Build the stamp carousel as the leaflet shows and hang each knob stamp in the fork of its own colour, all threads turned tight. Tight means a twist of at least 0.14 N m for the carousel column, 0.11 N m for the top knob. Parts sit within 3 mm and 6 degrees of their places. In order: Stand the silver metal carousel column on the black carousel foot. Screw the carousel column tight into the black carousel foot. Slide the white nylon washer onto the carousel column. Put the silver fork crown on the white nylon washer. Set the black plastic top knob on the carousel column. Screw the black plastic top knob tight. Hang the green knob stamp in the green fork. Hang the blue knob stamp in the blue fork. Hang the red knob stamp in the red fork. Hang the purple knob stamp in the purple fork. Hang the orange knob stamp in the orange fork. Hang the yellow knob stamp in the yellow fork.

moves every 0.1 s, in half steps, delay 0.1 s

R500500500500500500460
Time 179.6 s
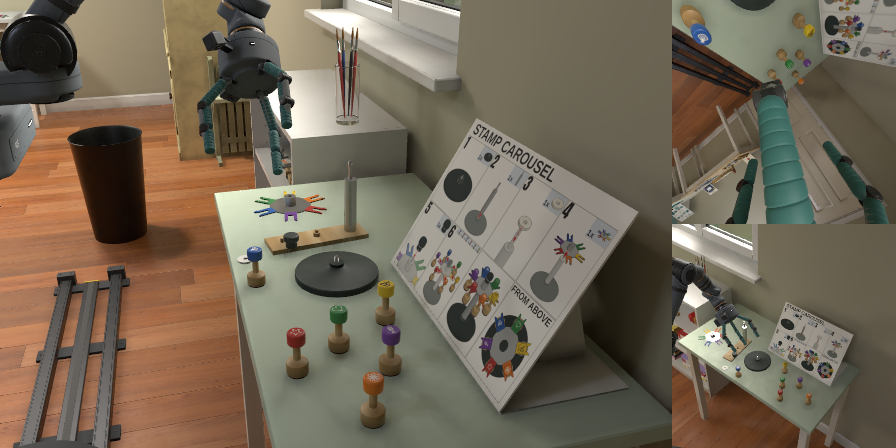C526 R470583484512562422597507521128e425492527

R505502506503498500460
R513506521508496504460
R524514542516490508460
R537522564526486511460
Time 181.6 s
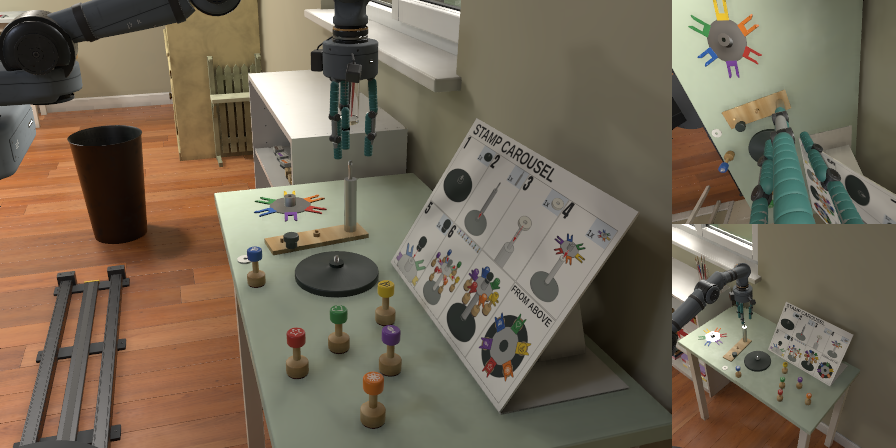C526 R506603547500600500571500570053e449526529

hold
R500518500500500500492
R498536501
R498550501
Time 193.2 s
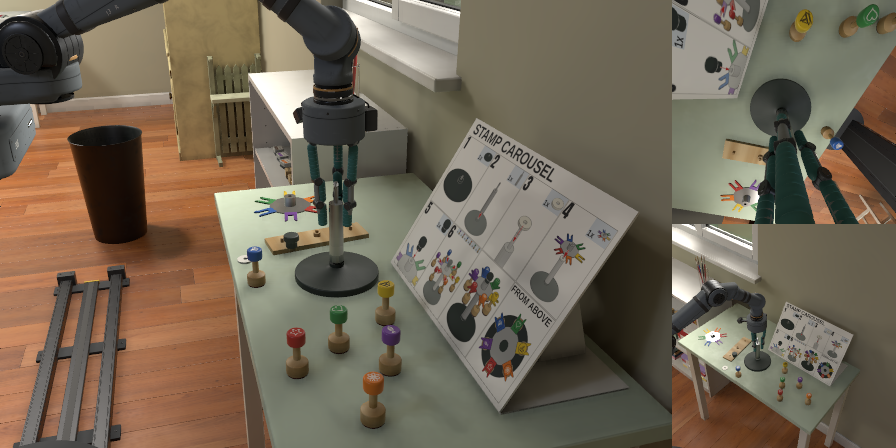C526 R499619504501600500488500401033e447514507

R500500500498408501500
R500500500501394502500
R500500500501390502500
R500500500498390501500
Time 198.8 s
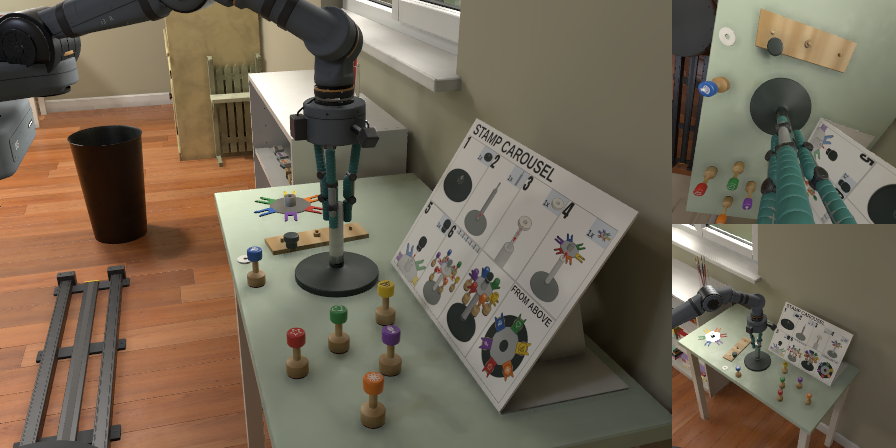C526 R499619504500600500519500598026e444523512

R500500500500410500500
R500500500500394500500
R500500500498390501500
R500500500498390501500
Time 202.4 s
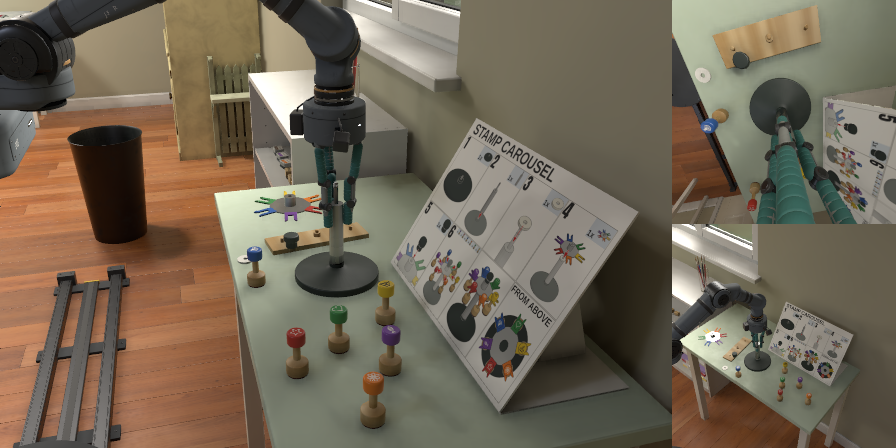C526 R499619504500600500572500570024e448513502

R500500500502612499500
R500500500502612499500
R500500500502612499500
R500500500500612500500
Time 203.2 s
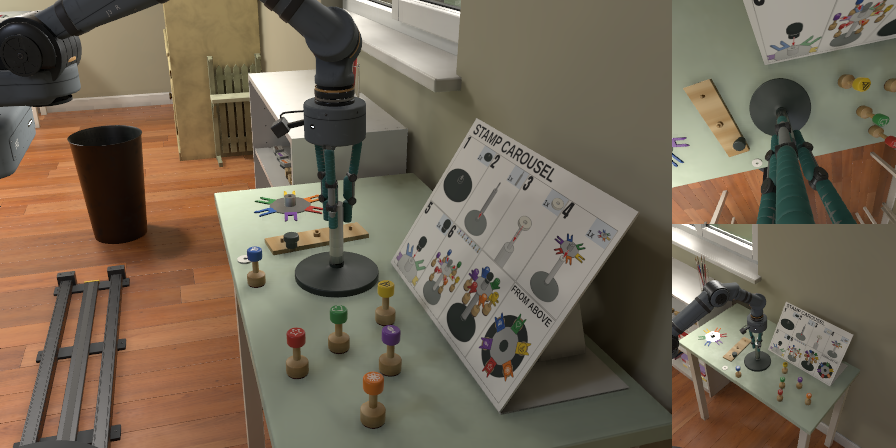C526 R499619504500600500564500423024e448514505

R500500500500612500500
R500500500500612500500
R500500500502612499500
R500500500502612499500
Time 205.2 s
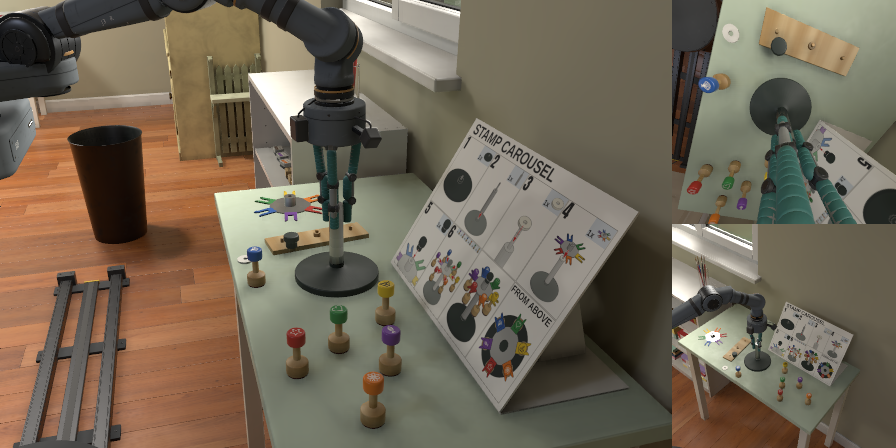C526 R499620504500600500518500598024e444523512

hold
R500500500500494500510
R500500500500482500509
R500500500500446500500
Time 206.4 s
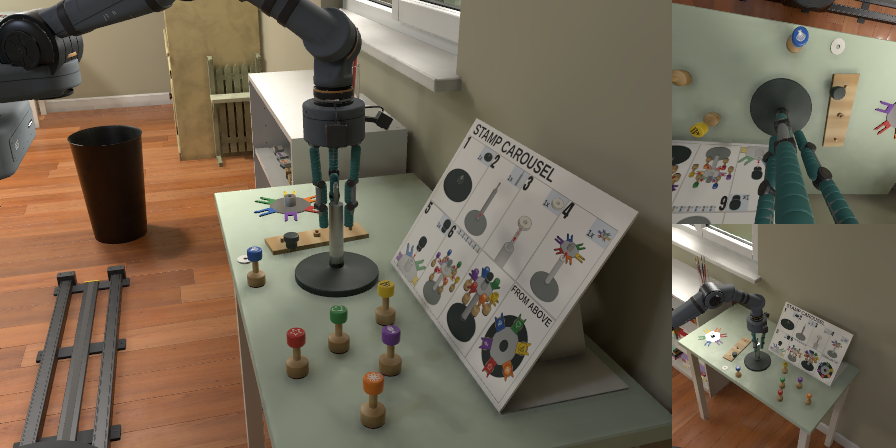C526 R498620504500600500407501536033e446518510

R500500500498392501500
R500500500501392502500
R500500500501390502500
R502500499500390500500
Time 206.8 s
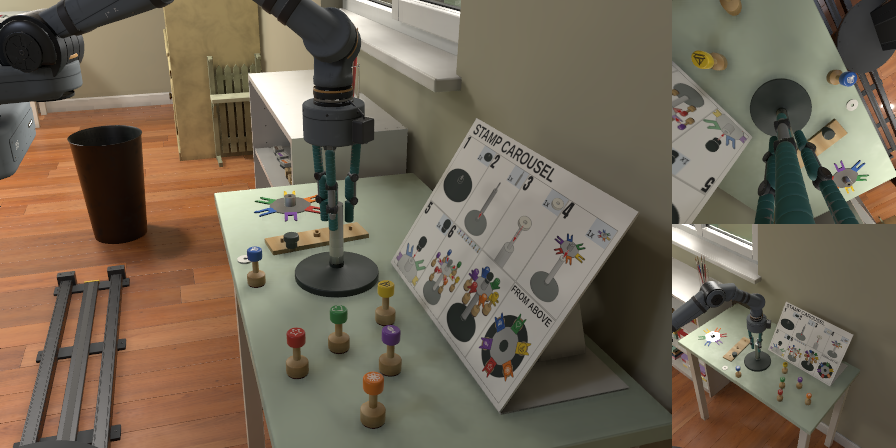C526 R498620504500600500415500448033e447516508

R500500500498390501500
R500500500498390501500
R500500500500390500500
R500500500501392502500
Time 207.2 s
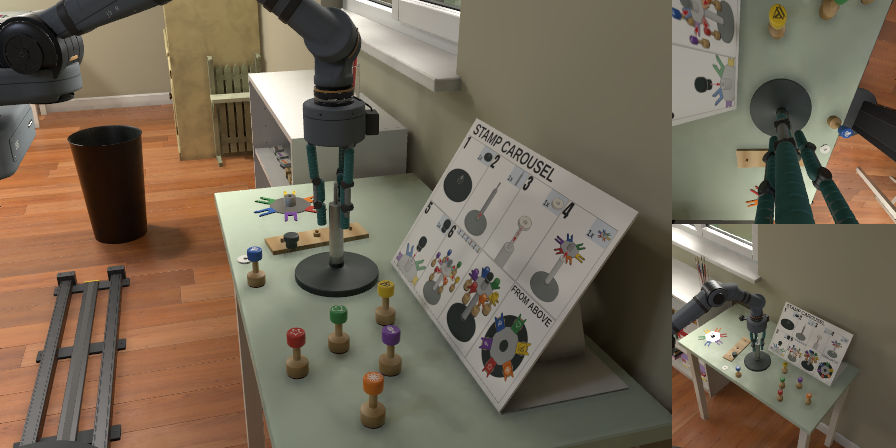C526 R499620504500600499480499402033e447515506

R500500500500392503500
R500500500498390501500
R500500500500394500500
R500500500500420500500
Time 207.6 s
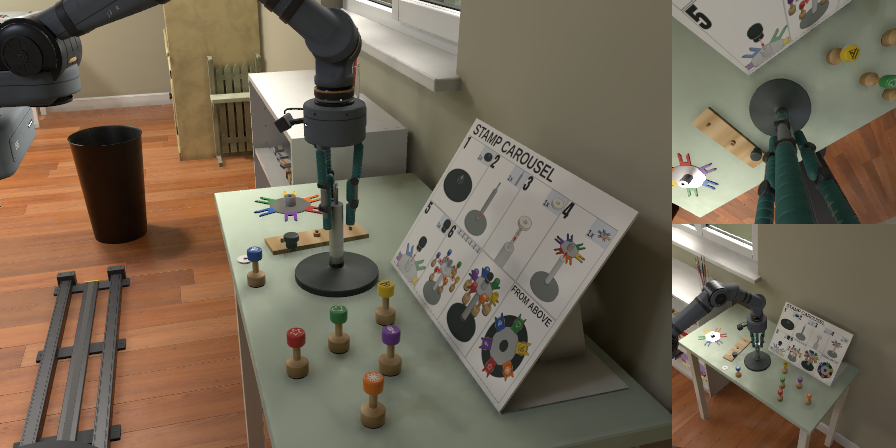C526 R499620504500600499549499413033e448514505

R500500500500448500500
R500500500500462500500
R500500500501466502500
R500500500501464502500
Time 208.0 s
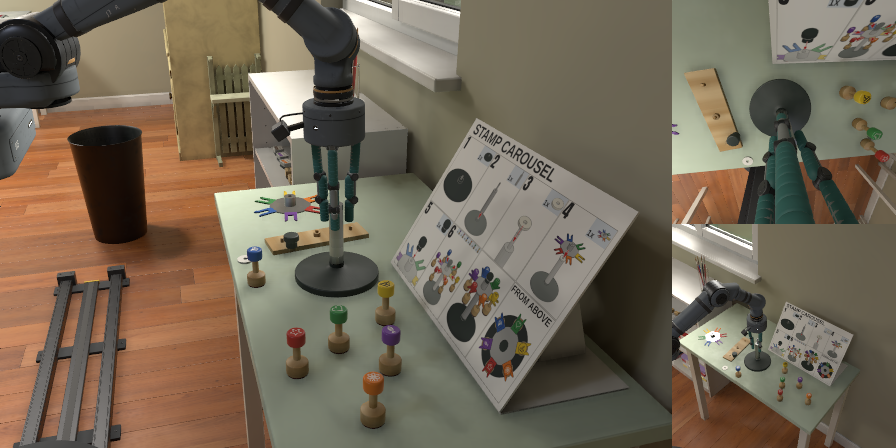C526 R499620504501600500583499445033e448513504

R500500500500460500500
R500500500500434500500e499500506
R500500500498406501500
R501500502498394501500
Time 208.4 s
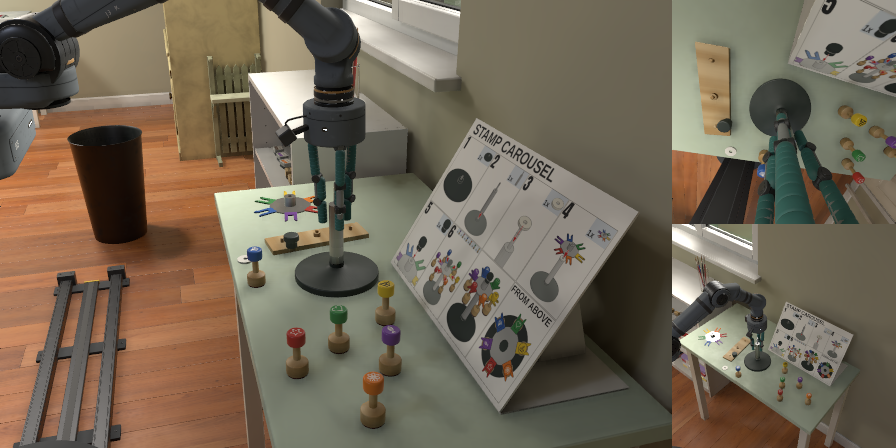C526 R498620504500600500599500487033e448514504

R502500499498390501500
R500500497500390500500
R498500501500398500488
R500500503500430500500
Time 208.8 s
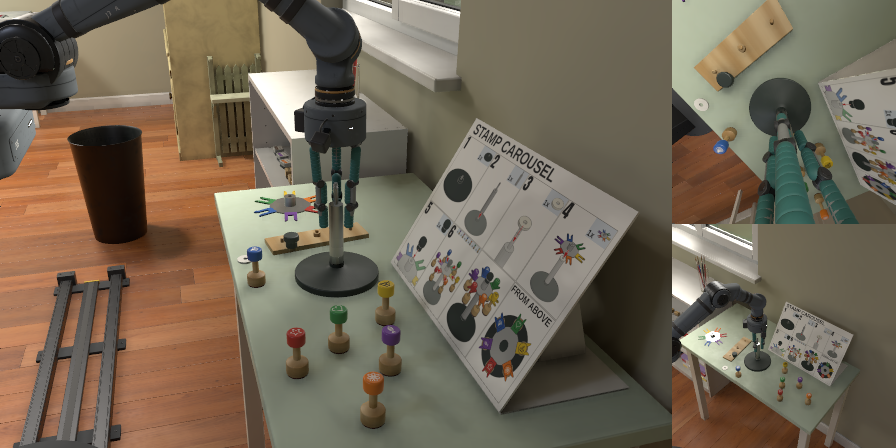C526 R499620504500600500578500563033e448514502

R500500500500474500500
R502500499500536500500
R500500500502586499500
R500500500502608499495
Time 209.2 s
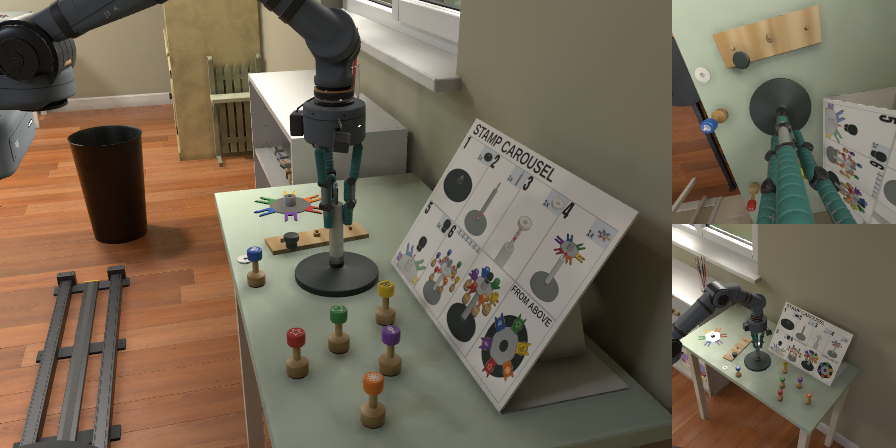C526 R499620504500600500571500570024e448514502

R500500500500612500500
R500500500500612500500
R500500500502612499500
R500500500502612499500
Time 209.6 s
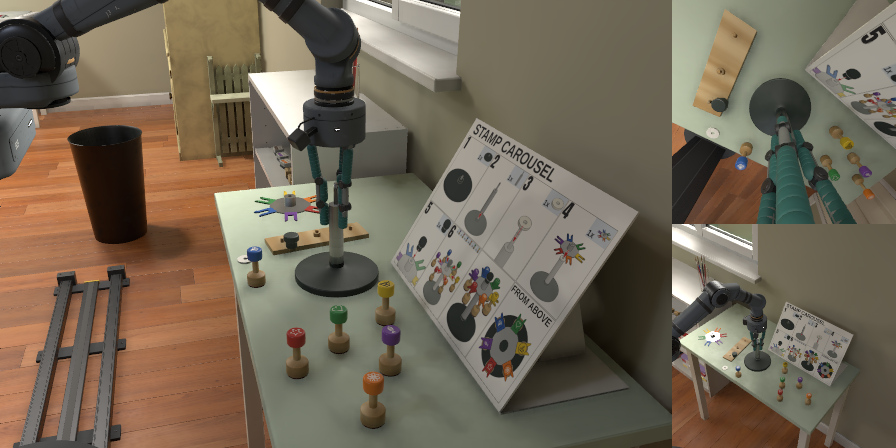C526 R499620504500600500599500486024e448514504

R500500500502612499500
R500500500500610500500
R500500500502610499500
R500500500502612499500
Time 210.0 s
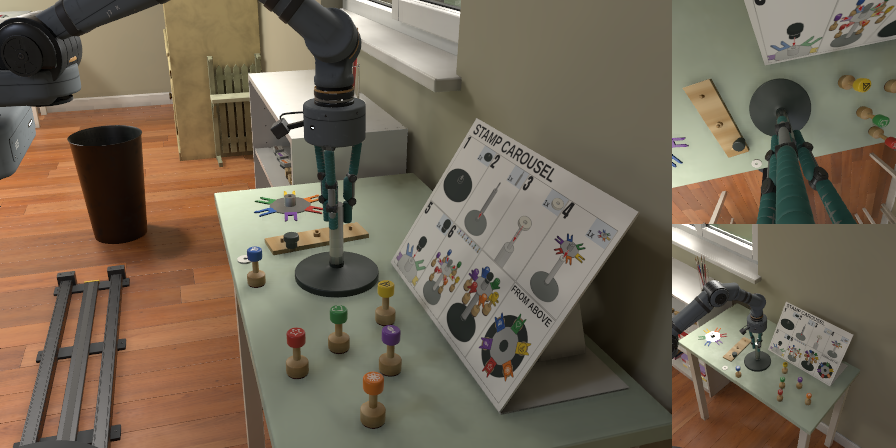C526 R499620504500600499565500424024e448514505

R500500500502612499500
R500500500502612499500
R500500500502612499500
R500500500502612499500
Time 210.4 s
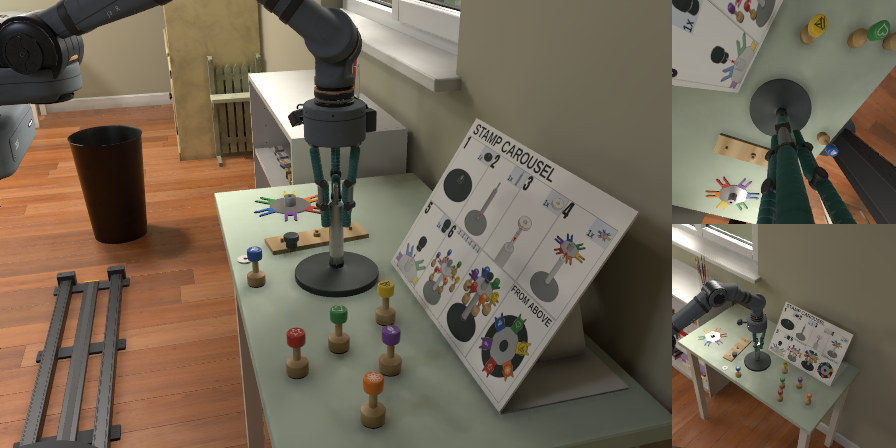C526 R499620504500600500487500401024e447515507

R500500500502612499500
R500500500499612498500
R500500500499612498500
R500500500500612497500
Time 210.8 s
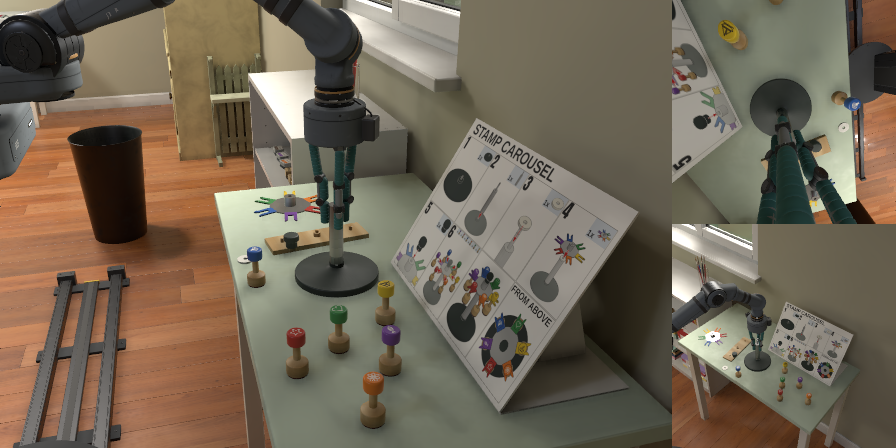C526 R499620504500600500418500443024e447517508

R500500500500612497500
R500500500502612499500
R500500500500612500500
R500500500500612500500
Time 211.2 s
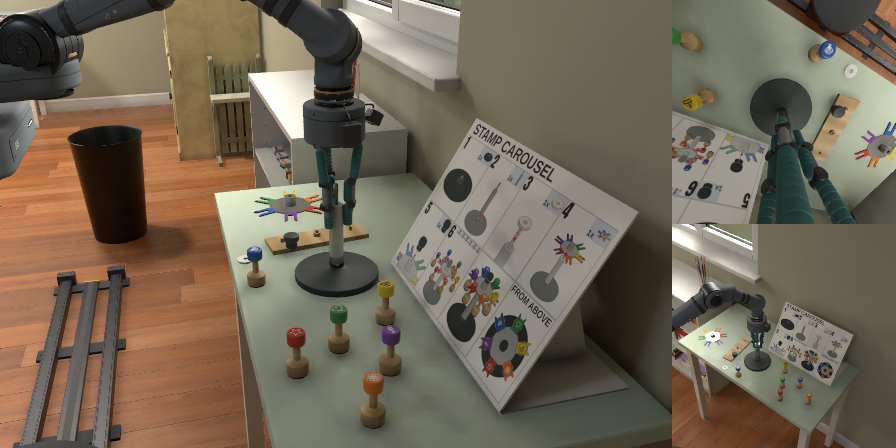C526 R499620504500600500403500523024e446519510

R500500500502612499500
R500500500500610497500
R500500500499610498500
R500500500500612500500
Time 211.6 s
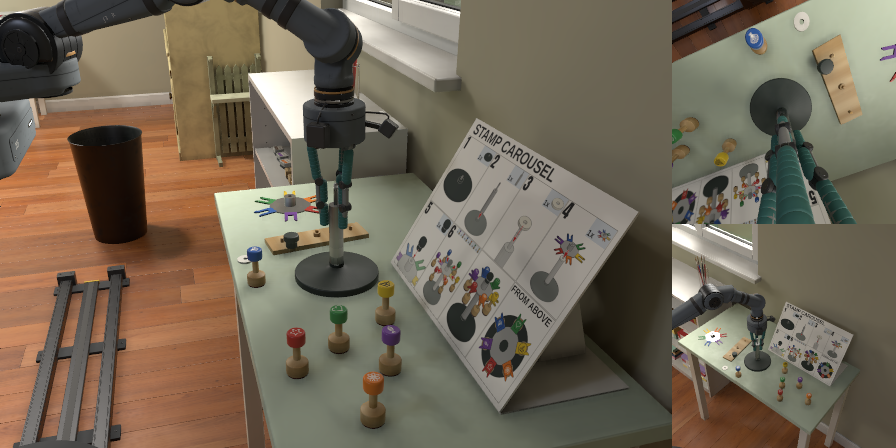C526 R499620504500600500451500587024e445521511

R500500500502604499500e495518506
R500500500500566500500
hold
R500500500500504500500
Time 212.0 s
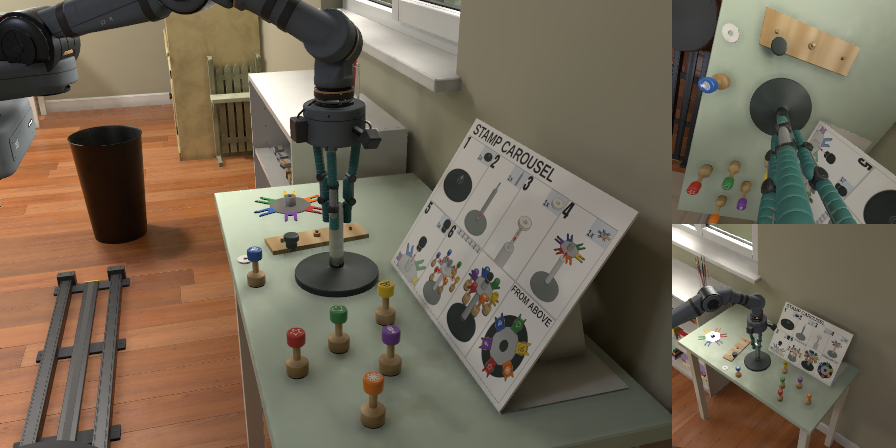C526 R499620504500600500518500598024e444524513

hold
hold
R500500500500494500510
R500500500500482500509
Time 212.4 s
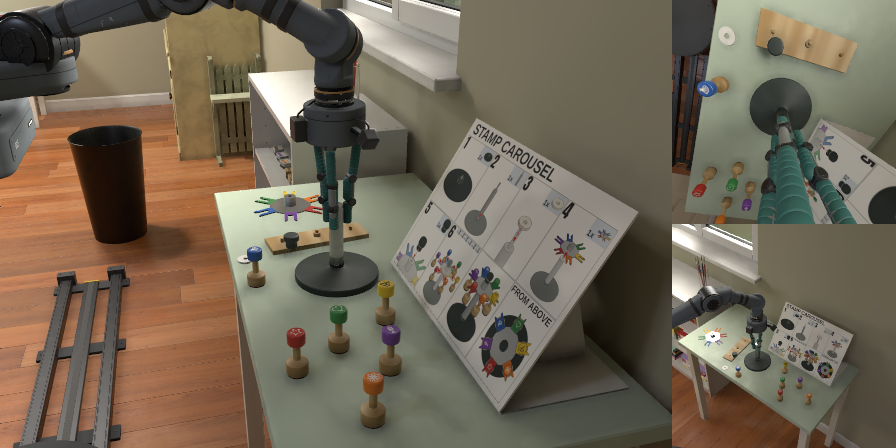C526 R499620504500600500520500598024e444524513

R500500500500448500500
R500500500500414500500
R500500500500396500500
R500500500498394501500
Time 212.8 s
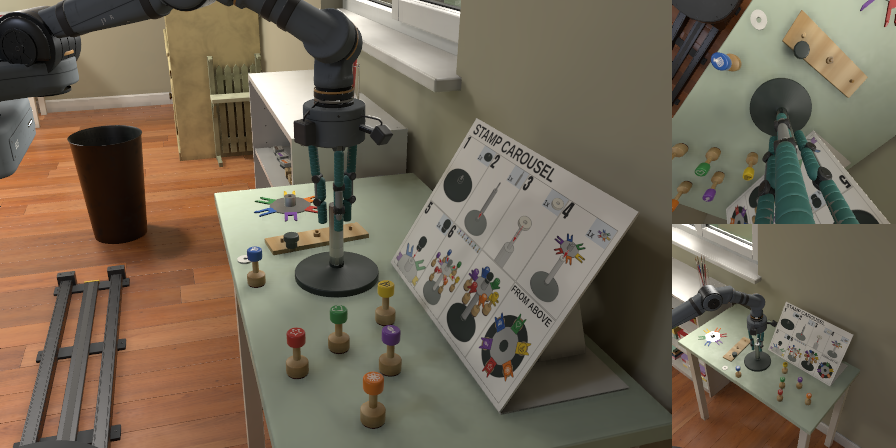C526 R499620504500600500474500596033e444523512

R500500500498394501500
R500500500500394500500
R500500500501394502500
R500500500500394500500
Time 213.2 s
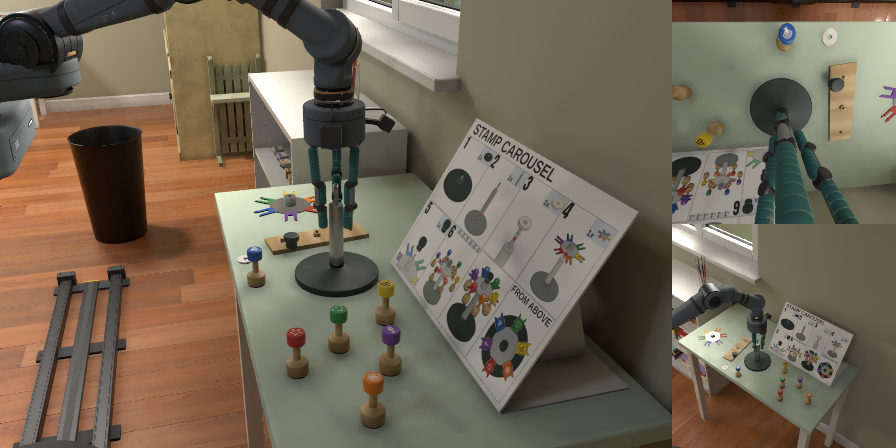C526 R499620504500600500413501549033e445520511

R500500500500394500500
R498500501498396501500
R500500500498394501500
R500500500500394500500
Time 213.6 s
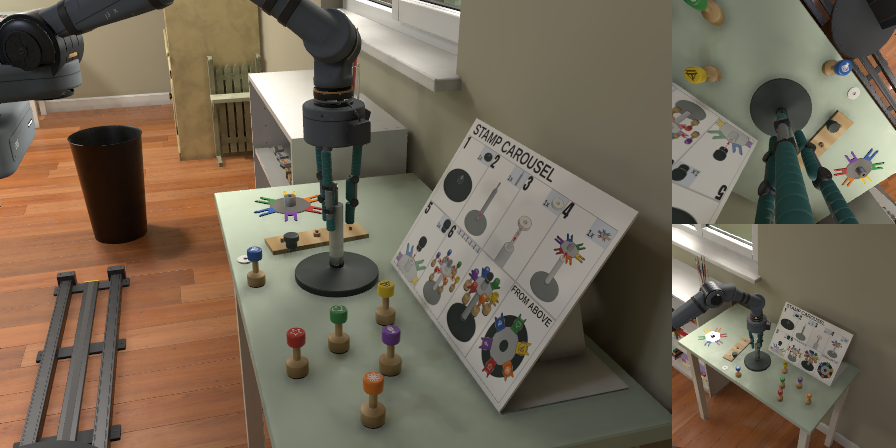C526 R498620504500600499404500473033e446518510

R499500498501394502500
R500498500500394503500
R500500500498394501500
R500500500500396500500
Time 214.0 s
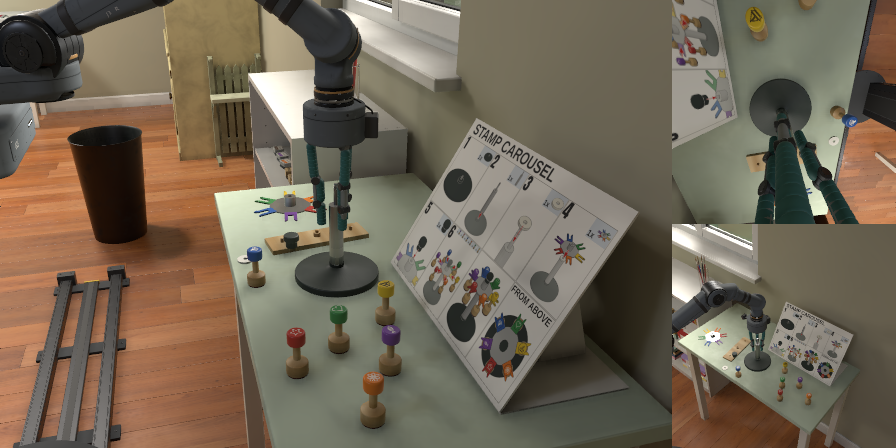C526 R498620504500600499461499408033e447515507

R500500500500396500500
R500500500501394502500
R500500500500394503500
R502500499498402501488
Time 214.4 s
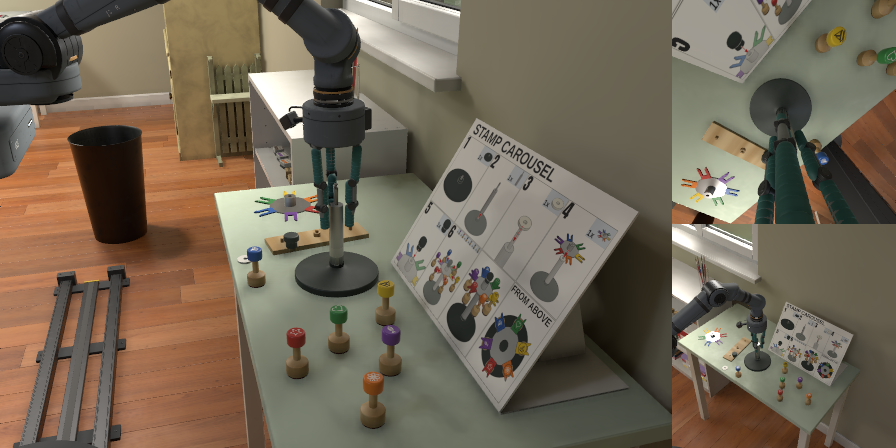C526 R498620504500600500538500407033e448514505

R500500500500432500500
R500500500500474500486
R500500500500532500500
R500500500502578499500
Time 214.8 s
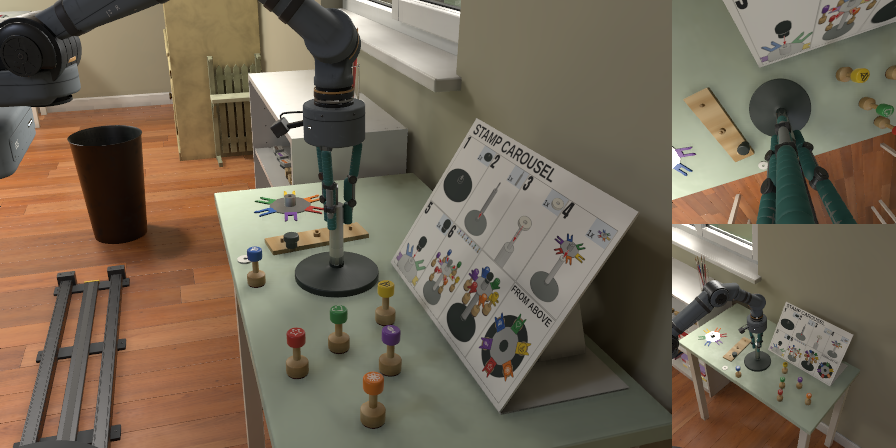C526 R499620504500600499561499421025e448514505

R500500500502598499500
R500500500502602499494
R500500500502602499500
R500500500502600499500e495512514
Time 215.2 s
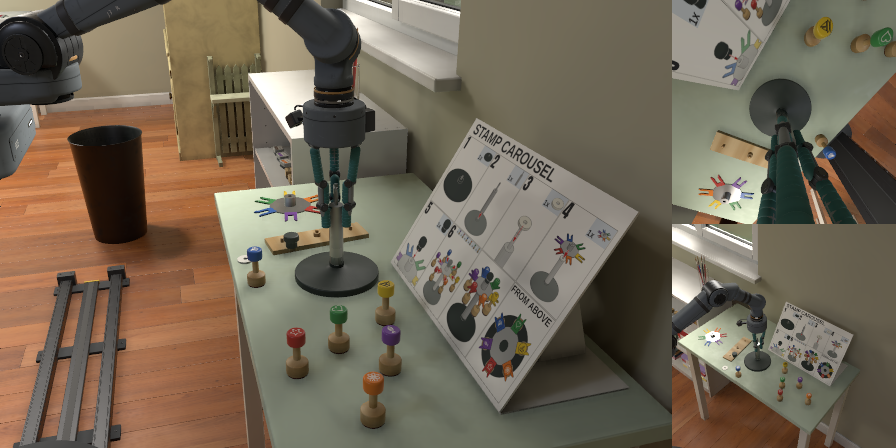C526 R499620504500600500494500400024e448515506

R500500500502600499500
R500500500500600500500
R500500500500602500500
R500500500500602497500
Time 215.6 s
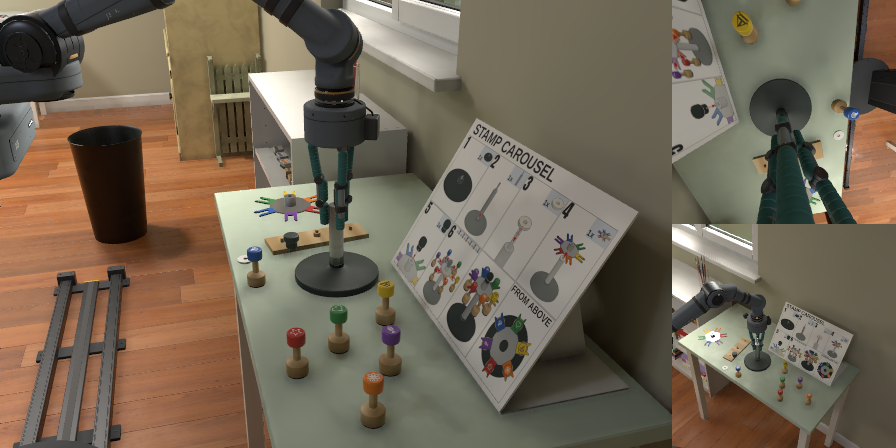C526 R499620504500600500427500431024e447517508

R500500500500602497500
R500500500502600499500
R500500500500602500500
R500500500500600500500
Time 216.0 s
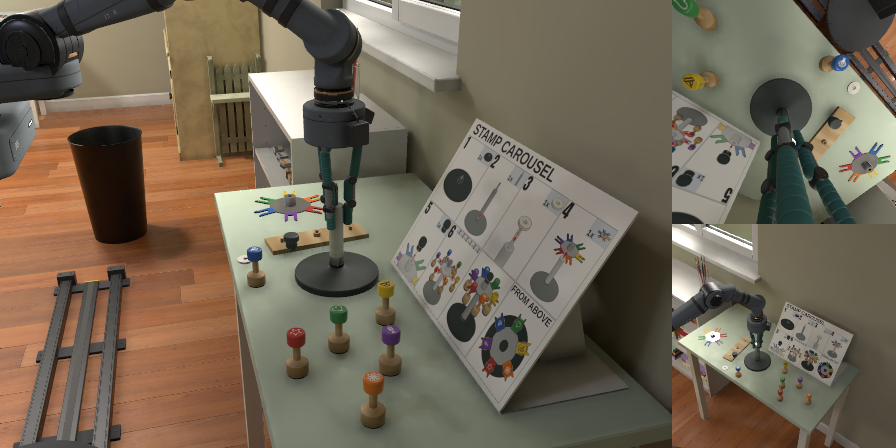C526 R499620504500600500400500508025e446519510

R500500500500590500500
R500500500502580499500
R500500500499574498500
R500500500500572500500
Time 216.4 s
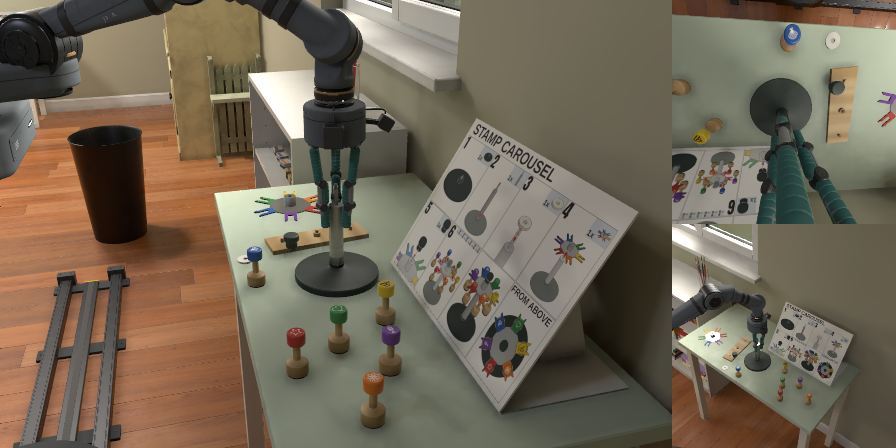C526 R499620504500600500419500558025e445520511

R500500500500572500505
R500500500500568500504
R498500501500544500500
hold
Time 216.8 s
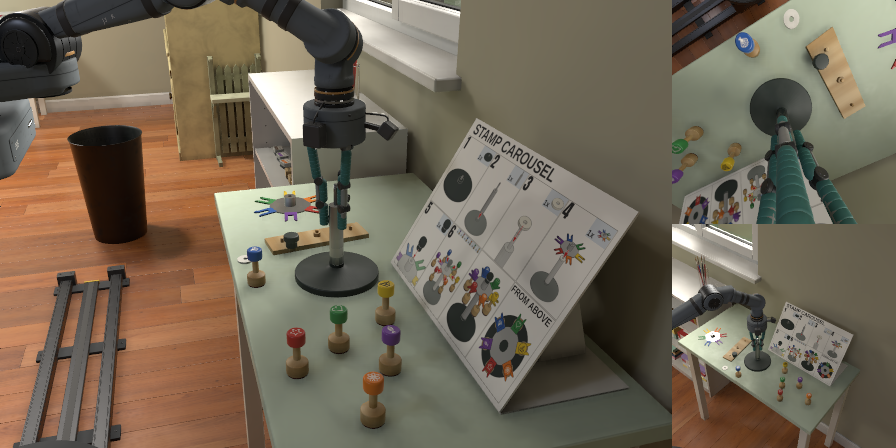C526 R499620504500600500457500590024e445522512

R500500500500504500500
hold
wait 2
R500500500500502500518
hold
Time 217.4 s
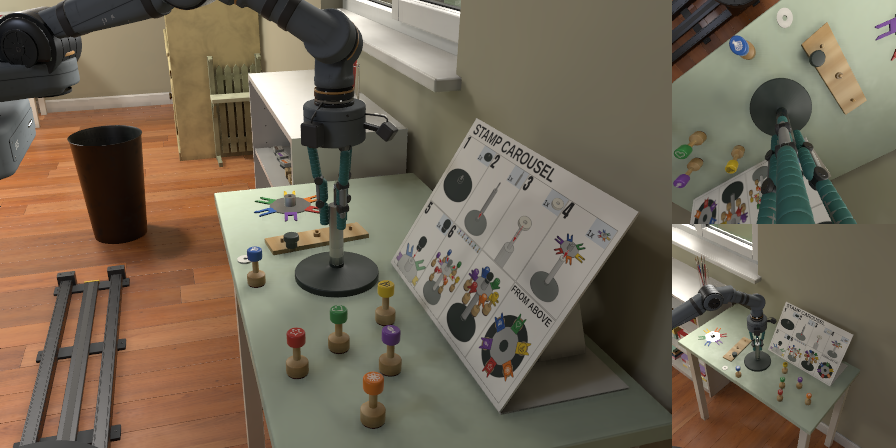C526 R499620504500600500458500591024e445522512

hold
hold
hold
hold
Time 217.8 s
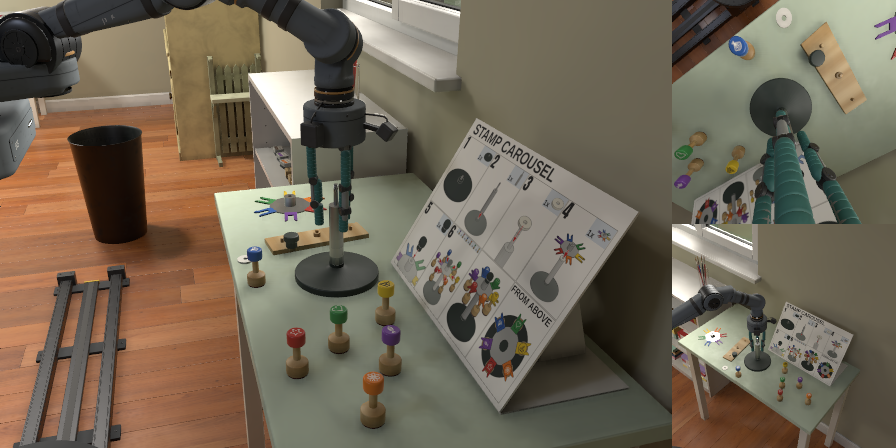C526 R499620504500600500459500591042e445522512

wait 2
R500492500
R500476500
R497448500
R497418500
